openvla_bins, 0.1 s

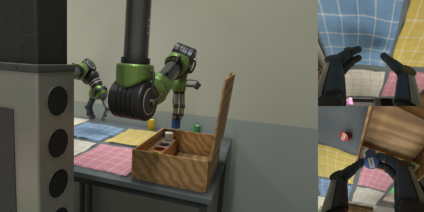R 68 31 1114, -5 98 19, 9 19 -98, 26, tips 0 -22 145, 12 21 146, -12 21 147. L -294 51 1387, -5 98 18, 93 11 -35, 44, tips 0 31 146, 12 -30 147, -12 -30 147. Base. Camera 1200, 5 -98 -18

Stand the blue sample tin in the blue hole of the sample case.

120 135 121 128 125 128 22 128 128 128 128 128 128 128 128 128 128 128 128 128 128 128 89 128 128 128 128 128 128 128 128 128 128 128 128
